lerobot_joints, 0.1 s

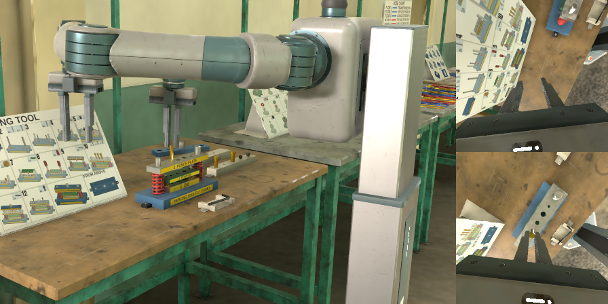R joints 83 13 -85 108 -97 95 -12, 510 36 169, 2 1 -100, -96 -28 -3, 14. L joints 96 51 -92 100 94 -92 -25, 614 324 229, 0 0 -100, -96 -28 0, 49. Torso joints 736. Base. Camera -402 1490 579, 43 -87 -24, -89 -45 3
{"right_j1.pos": 82.6, "right_j2.pos": 13.1, "right_j3.pos": -84.6, "right_j4.pos": 108.2, "right_j5.pos": -97.5, "right_j6.pos": 95.2, "right_j7.pos": -12.0, "right_grip.pos": 11, "left_j1.pos": 95.5, "left_j2.pos": 51.2, "left_j3.pos": -92.0, "left_j4.pos": 100.0, "left_j5.pos": 93.5, "left_j6.pos": -91.7, "left_j7.pos": -24.7, "left_grip.pos": 38, "t1.pos": 736.1, "forward.pos": 0.0, "left.pos": 0.0, "turn_left.pos": 0.0}

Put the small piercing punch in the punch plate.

{"right_j1.pos": 80.6, "right_j2.pos": 13.5, "right_j3.pos": -86.4, "right_j4.pos": 109.3, "right_j5.pos": -101.4, "right_j6.pos": 93.5, "right_j7.pos": -11.3, "right_grip.pos": 0, "left_j1.pos": 95.5, "left_j2.pos": 51.2, "left_j3.pos": -92.0, "left_j4.pos": 100.0, "left_j5.pos": 93.5, "left_j6.pos": -91.8, "left_j7.pos": -24.6, "left_grip.pos": 38, "t1.pos": 736.1, "forward.pos": 0.0, "left.pos": 0.0, "turn_left.pos": 0.0}
